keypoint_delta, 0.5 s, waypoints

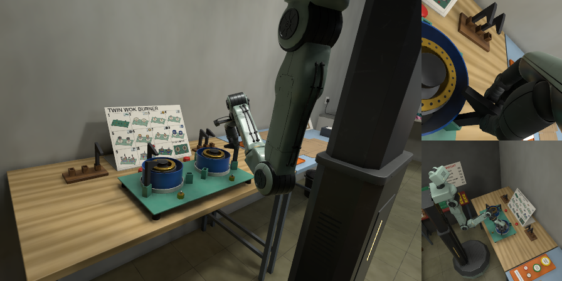R 154 346 1061, 36 93 9, -20 -2 98, 6, tips 20 44 148, 31 69 150, 8 69 150, -14 51 67. Base. Camera 503, 3 30 95, 99 -10 0

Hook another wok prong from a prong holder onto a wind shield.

R500505500498500506501500494t502514495i499493498m499492497r500500500 B500500500
